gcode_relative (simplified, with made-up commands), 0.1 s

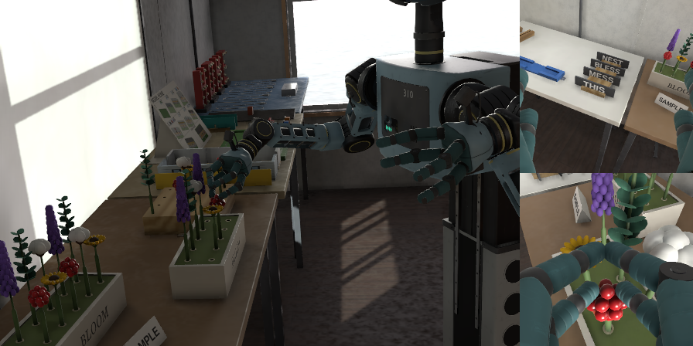R 472 -290 217, 74 54 -40, 59 -81 1, 0, tips 19 -7 131, 19 5 131, -19 15 132, -19 -14 132. L 373 430 437, 96 -14 -23, -11 -99 13, 112, tips 19 66 131, 19 -66 131, -19 -66 131, -19 66 131. Base. Camera 900 1300 752, -31 -90 -29, -94 35 -8

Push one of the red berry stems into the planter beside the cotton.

T1 G91 G1 X0.0 Y0.0 Z0.0 A0.0 B0.0 C0.0 S0.5
